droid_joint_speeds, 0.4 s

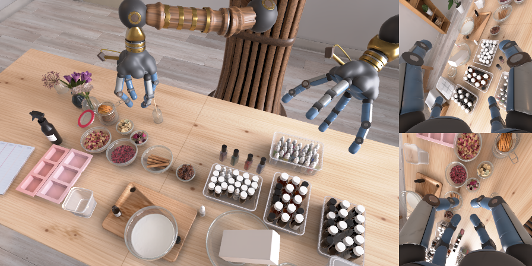R joints -51 66 84 111 -57 -95 153, 705 -259 239, 25 0 -97, -86 46 -23, 45, tips 0 -35 179, 30 0 179, 0 30 179, -30 0 179. L joints 83 75 -92 126 -116 49 -73, 691 307 347, 65 -39 -65, -50 -86 1, 195, tips 0 110 179, 110 0 179, 0 -110 179, -110 0 179. Torso joints 395. Camera 1246 182 921, -56 -22 -80, -36 93 -1

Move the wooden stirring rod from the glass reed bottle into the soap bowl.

[-0.01, 0.42, 0.27, 0.30, -0.59, -0.04, -0.23, 0.87, 0.000, 0.026, -0.011, -0.031, 0.000, -0.016, 0.000, -0.031, -0.016, 0.032, 0.000, -0.016, 0.00, 0.00, 0.00, 0.00, 0.00, 0.00, 0.00, 0.00, 0.000, 0.000, 0.000, 0.000, 0.000, 0.000, 0.000, 0.000, 0.000, 0.000, 0.000, 0.000, 0.002]
